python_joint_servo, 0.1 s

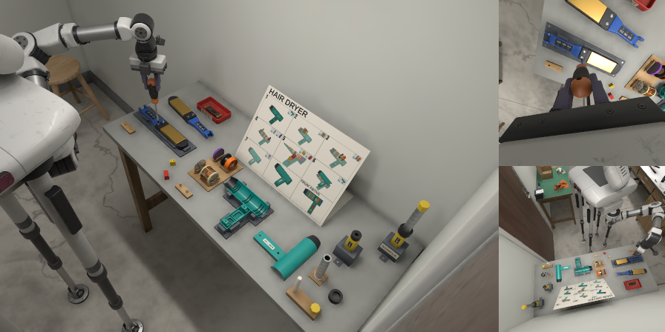R joints -58 114 70 110 61 99 -78, 652 -25 217, 1 0 -100, 34 -94 0, 31. Torso joints 507. Base. Camera -140 -793 1021, 60 27 -75, 48 -87 7
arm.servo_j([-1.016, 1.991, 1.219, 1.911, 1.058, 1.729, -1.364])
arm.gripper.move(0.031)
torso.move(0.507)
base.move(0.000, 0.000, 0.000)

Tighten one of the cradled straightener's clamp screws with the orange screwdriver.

arm.servo_j([-1.022, 2.001, 1.231, 1.916, 1.053, 1.714, -1.776])
arm.gripper.move(0.021)
